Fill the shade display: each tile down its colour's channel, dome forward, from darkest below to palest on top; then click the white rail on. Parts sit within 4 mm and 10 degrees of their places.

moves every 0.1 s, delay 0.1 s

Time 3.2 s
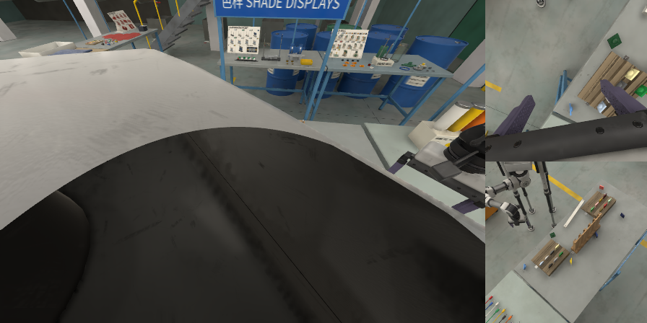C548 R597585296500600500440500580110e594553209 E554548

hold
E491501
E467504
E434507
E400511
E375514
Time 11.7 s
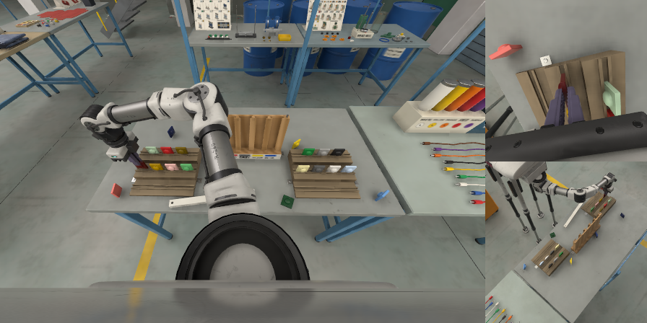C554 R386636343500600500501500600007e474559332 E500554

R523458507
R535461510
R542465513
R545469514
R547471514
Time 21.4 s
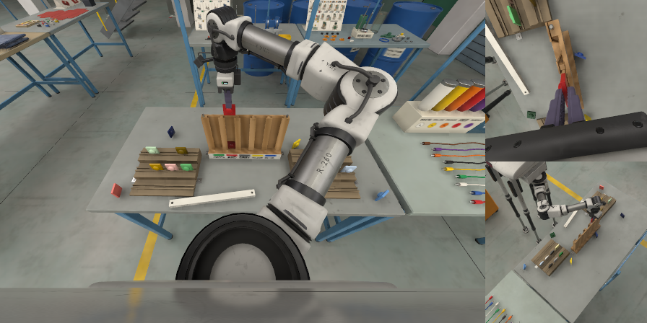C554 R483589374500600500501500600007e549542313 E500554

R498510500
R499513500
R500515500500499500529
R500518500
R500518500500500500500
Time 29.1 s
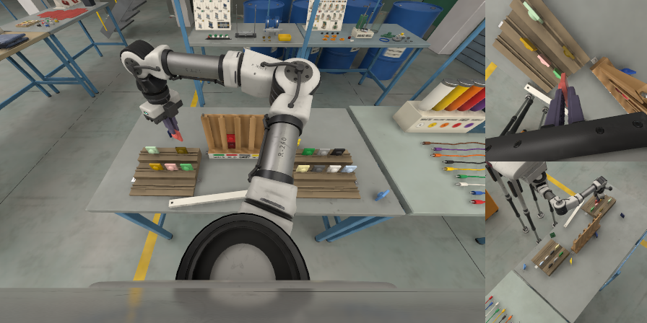C554 R440597354500600500545500589007e529544325 E500554

R548481522500483500500
R549482523500483499500e527495485
R549483523500483499500e524495485
R549485523500484500500e522498486
R548491522500486500500
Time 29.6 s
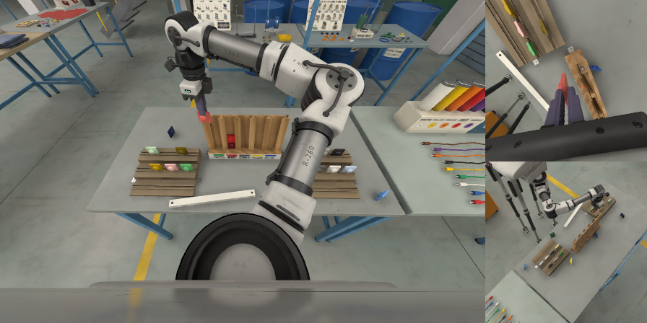C554 R463588365500600500518500598007e541544319 E500554

R543497520500488500500
R530505514500493499500
R516510508500497499500
R506508503
hold
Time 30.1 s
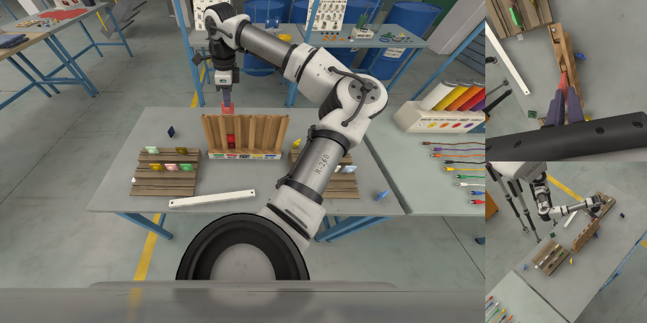C554 R483588374500600500500500600007e549547315 E500554

hold
R500500500
R500501500
R500504500
R499508499
R499509499
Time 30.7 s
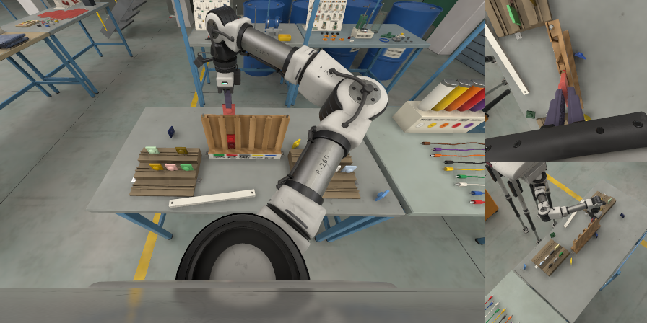C554 R483590374500600500501500600007e550547315 E500554

R500509500
R500512500
R500515500500501501529
R500515500
R500513500500500500500
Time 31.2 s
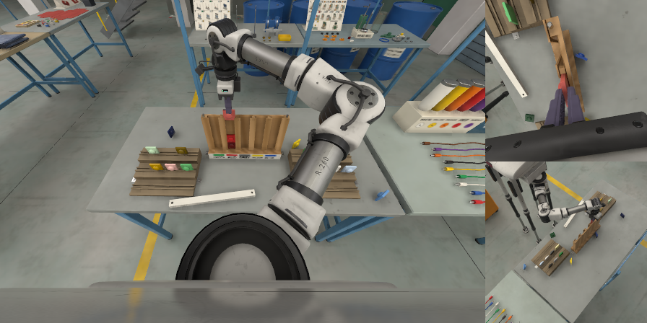C554 R483595374500600500501500600007e551550315 E500554

R500508500
hold
hold
hold
hold
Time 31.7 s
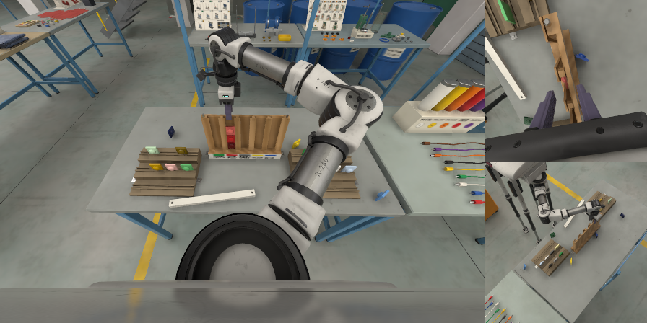C554 R483599374500600500501500600036e551552315 E500554

hold
hold
R499491500
R495483498
R481480491
R467484484
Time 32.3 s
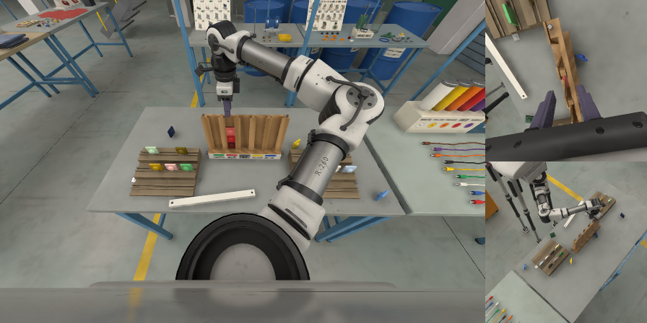C554 R481594373500600500501500600036e550550315 E500554

R456496479
R452508477
R452518477
R453522478500499500500
R454526478
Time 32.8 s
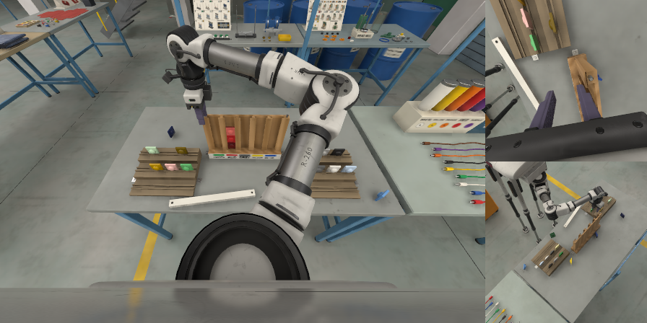C554 R455598361500600500501500600036e537548323 E500554

R454528479
R456530479
R458532480
R459534481
R461536482
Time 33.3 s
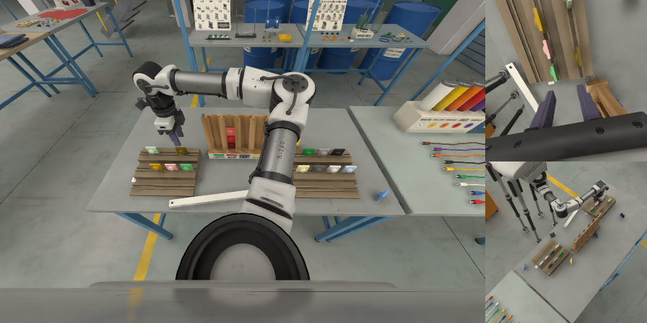C554 R434613350500600500500500600036e524552329 E500554

R465538484
R471537486
R482531491
R492522496
R497511499
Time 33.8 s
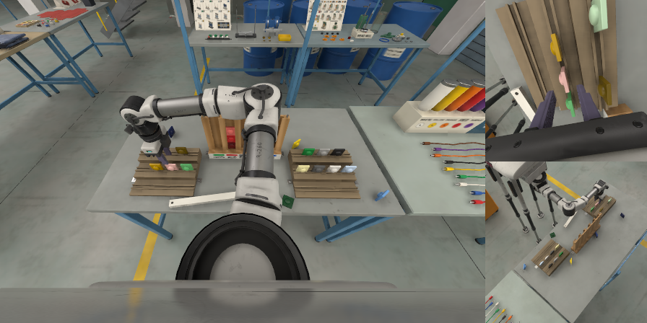C554 R419631343500600500500500600036e509561334 E500554

hold
R500500500
hold
R500501500
R500507500
R501514500
R501517500
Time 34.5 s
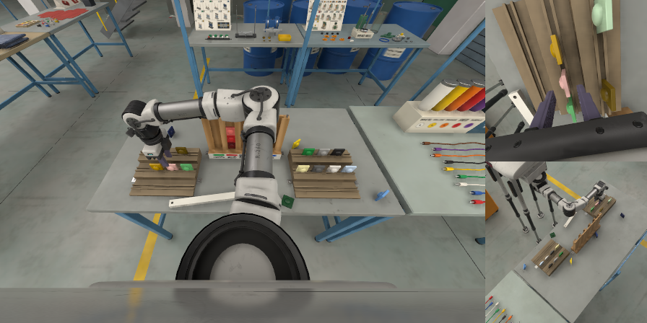C554 R419634343500600500500500600036e509563335 E500554

R500516500500500500464
R500511500
R500506500
hold
hold
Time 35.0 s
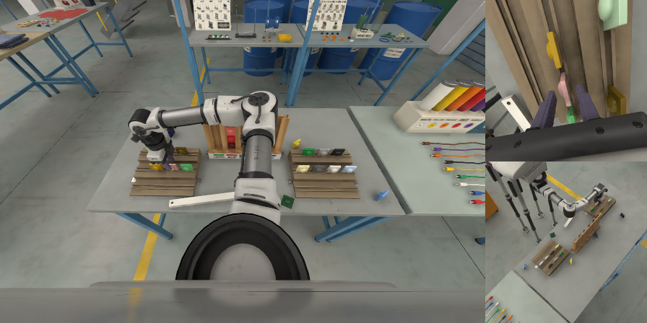C554 R419641343500600500500500600019e508566335 E500554

hold
hold
R500491500
R500481500
R502469500e505487498
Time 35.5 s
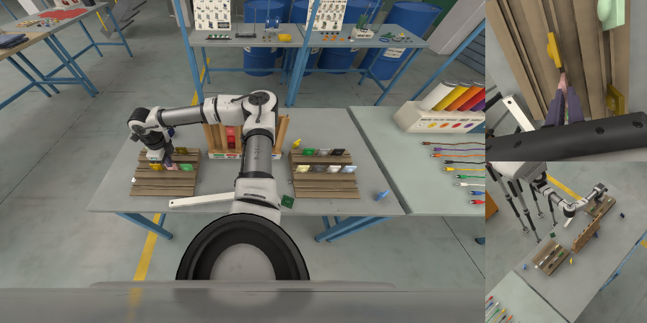C554 R419637343500600500500500600007e509564335 E500554

R505459502e507483497
R514454507
R523455511
R531459514
R536463517
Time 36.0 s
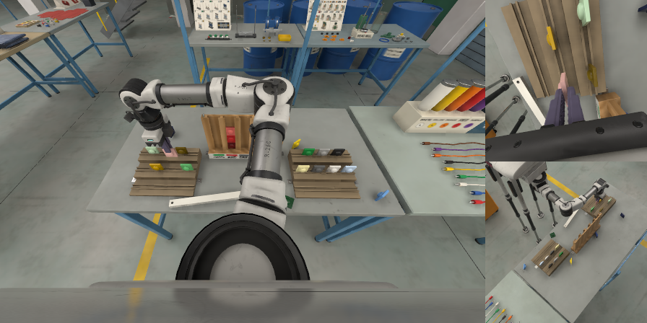C554 R428615347500600500500500600007e518554332 E500554

R539467519
R541469519
R542471520
R543473521
R544476521
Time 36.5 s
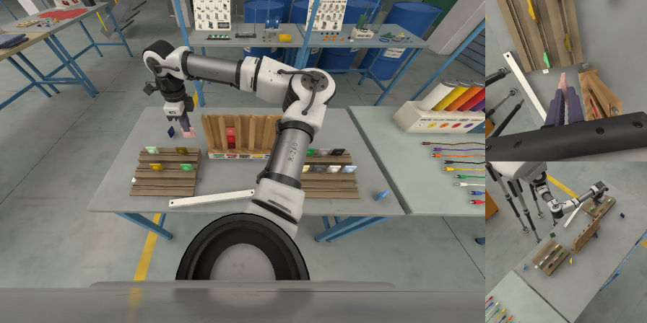C554 R447599357500600500500500600007e531548326 E500554

R545477521
R545479522
R546482522
R545486521
R541491519
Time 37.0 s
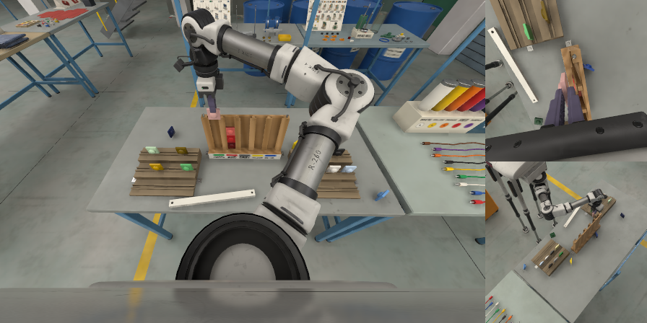C554 R472588369500600500500500600007e544545318 E500554

R529500514
R516507508
R507507504
hold
hold
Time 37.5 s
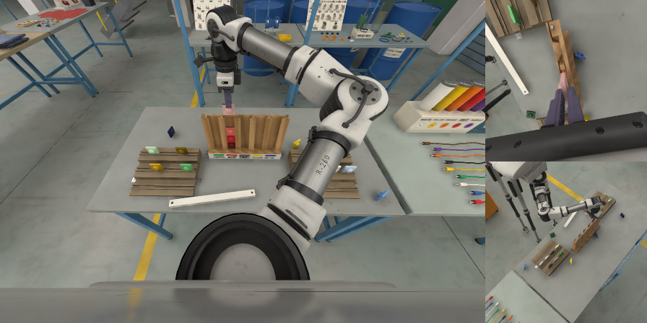C554 R483589374500600500500500600007e550547314 E500554

R499500500500501500500
hold
hold
R500504499
R500507499
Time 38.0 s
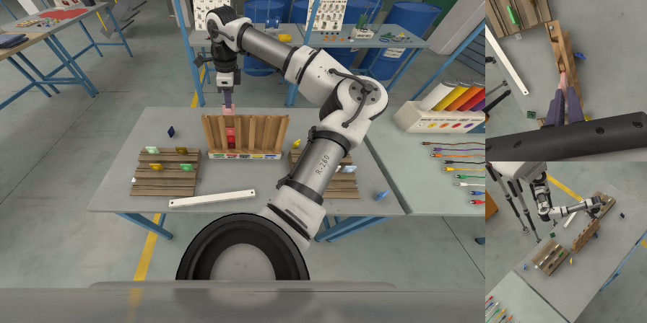C554 R483589374500600500501500600007e550547315 E500554

R501509500
R500509500
R500512500
R500515500500500500529
R500515500
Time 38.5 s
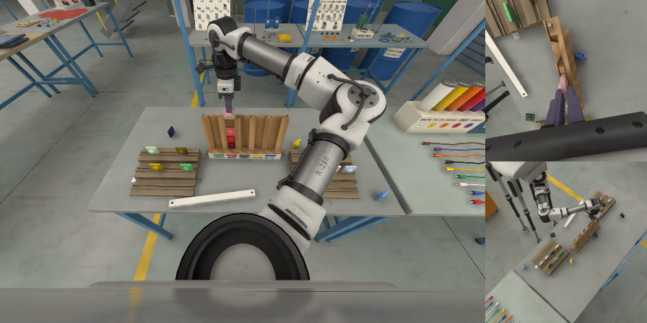C554 R483595374500600500501500600007e550549315 E500554

R500513500
R500507500
hold
R500500500
hold
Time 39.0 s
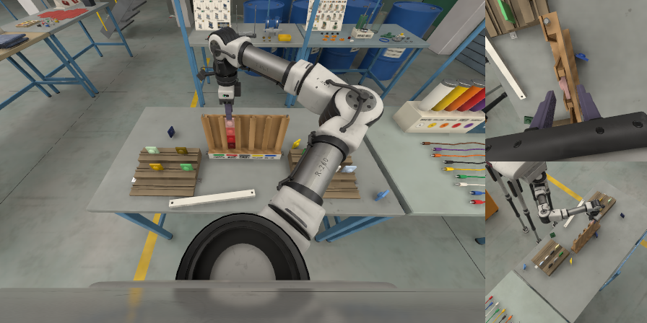C554 R483599374500600500501500600036e551551315 E500554

hold
R505495499
R513490499
R528487497
R541489495
R550491493
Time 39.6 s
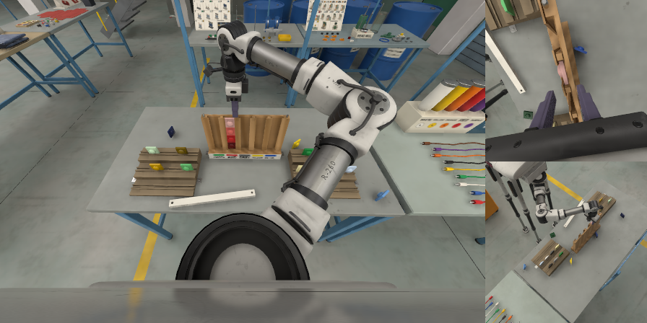C554 R491595373500600500501500600036e555550312 E500554

R554493493500499500500
R556496493
R556497494
R555499494
R555500493e517495471
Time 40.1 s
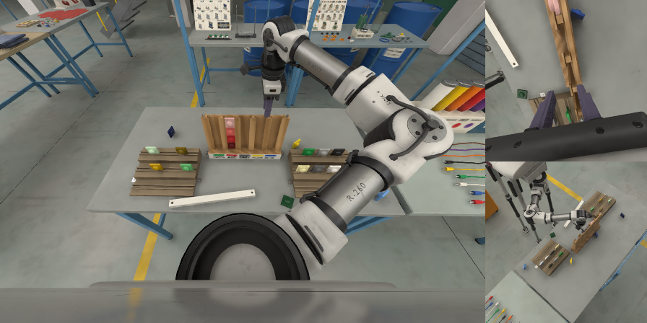C554 R523592370500600500500500600036e571551294 E500554

R555502493e515492470
R555502493
R555505494
R556507494
R555508493
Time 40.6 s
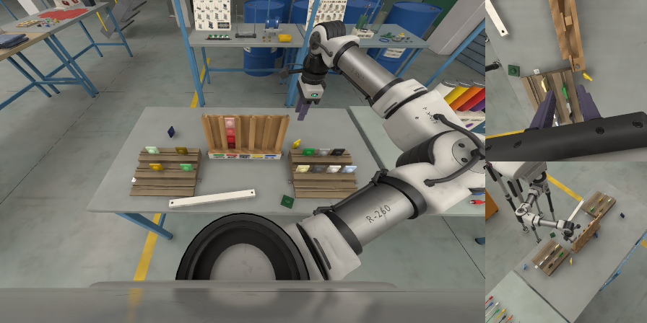C554 R553594367500600500500500600036e578551280 E500554

R554510493
R553513494
R553516494
R552519494
R550524494
